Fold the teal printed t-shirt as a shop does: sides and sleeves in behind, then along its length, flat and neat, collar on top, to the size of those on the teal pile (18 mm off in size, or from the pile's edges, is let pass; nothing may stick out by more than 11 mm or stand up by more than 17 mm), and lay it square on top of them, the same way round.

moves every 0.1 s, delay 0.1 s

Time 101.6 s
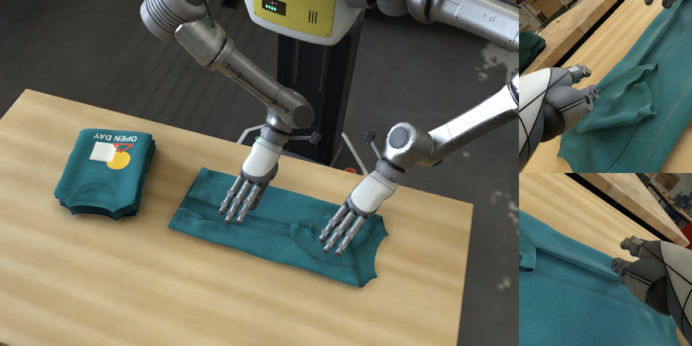C554 R499772429492599487443485419040t530604601i529655604m505666610r481657605e458665467 L552772410489599489572516568039t530396601i528345605m505334610r481343605e643671445

R506502505500509501500 L509501502501515501500
R506503505500509500500 L508501501501515500500
R504503504500509500500 L507502501500515500500
R503503504500508500500 L506502500500514500500
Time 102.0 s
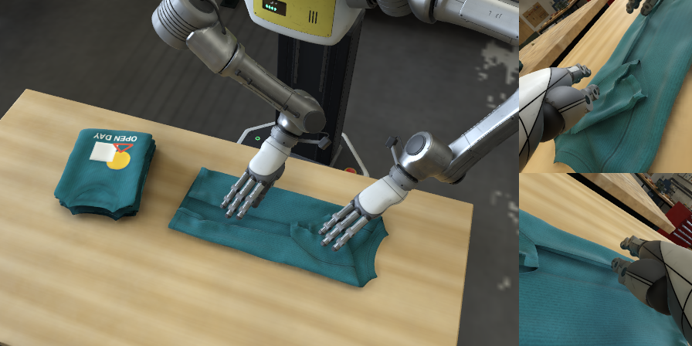C554 R501774431489599489432484428040t530604601i529655604m505666610r481657605e463669466 L556773411486599491585516550039t530396601i528345605m505334610r481343605e648674451

R503502503500508500500 L506502500501512500500
R503503503500508500500 L503502501501512500500
R502504503500508500500 L502502501500514500500
R502505502500508500500 L502503501500514501500
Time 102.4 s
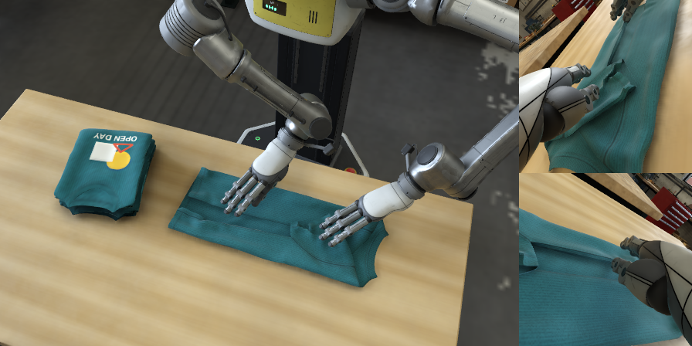C554 R503775432488599490424484437040t530604601i529655604m505666610r481657605e466673466 L559774411486599495594515532039t530396601i528345605m505334610r481343605e653685457

R501505502500509500500 L501504501500514501500
R501508501499507500500 L500507501500511500500
R499514501e498523500 L499513500e497509496
R499516502500501500500e493528500 L499516500500501500500e497520499
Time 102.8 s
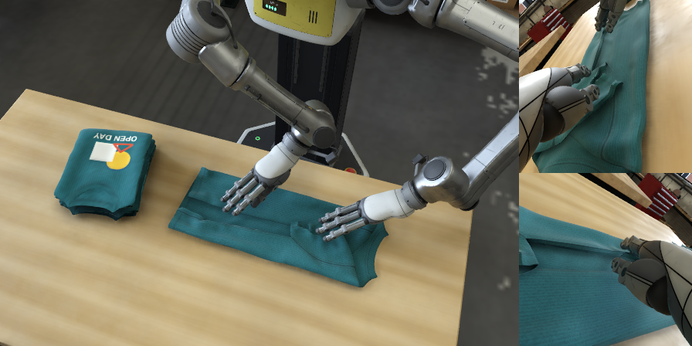C554 R503780432487599491418484445040t530604601i529655604m505666610r481657605e467679466 L559778411484599497597516517039t530396601i528345605m505334610r481343605e653691456

R499514501e494525501 L499515501
R500510501e497518501 L501512502
R500508502e498514501 L500507501
R500504501e497510501 L499504501
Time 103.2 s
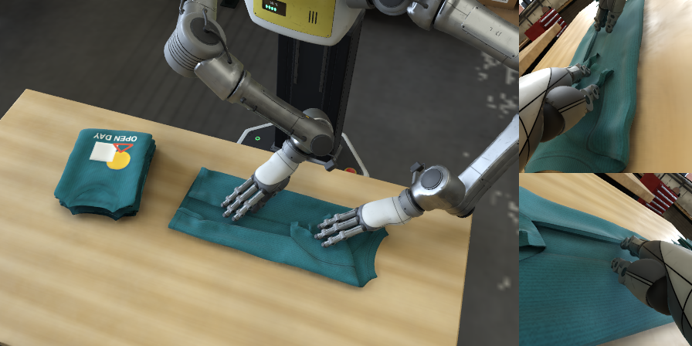C554 R503785432487599491418484445039t530605601i529655604m505666610r481657605e465687466 L559784411484599498597516517039t530396601i528345605m505334610r481343605e653697457

hold
R499500501
L500499501
hold
hold
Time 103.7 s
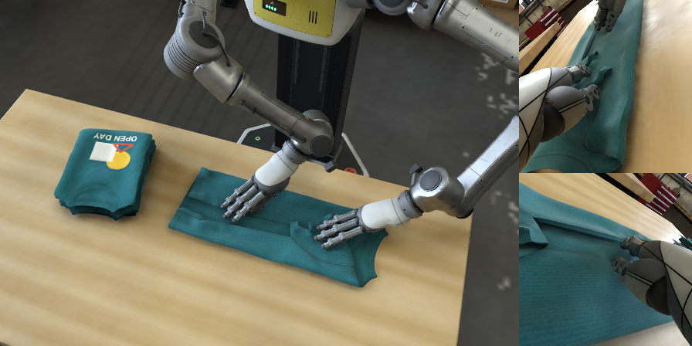C554 R503785432487599491418484445039t531605600i529655604m505666610r481657605e464689466 L559785411484599497597516517039t530396601i528345605m505334610r481343605e652698457

R500500501 L500500501
L500501501
Rt500498502 L501502502
R500501501 L501502502
Rt499498503 L500502501
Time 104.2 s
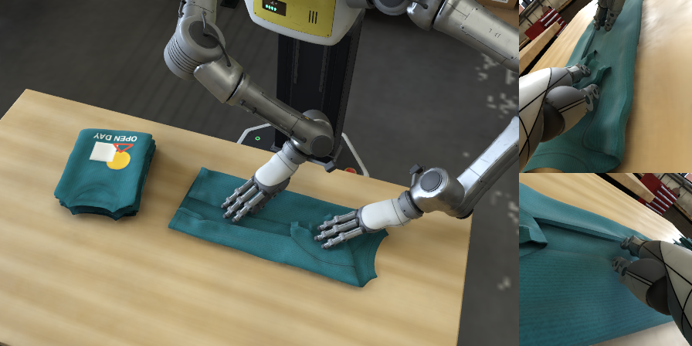C554 R503786432487599491418484445039t531605600i529655604m505666610r481657605e464689466 L559786411484599497597516517039t531395600i528345605m505334609r480343605e653699457

L500502501m500501501
R499500501t499497504
R499500501500499500500 L500502502
R498500500500498500500 L500502502500499499500t499502503m500502502
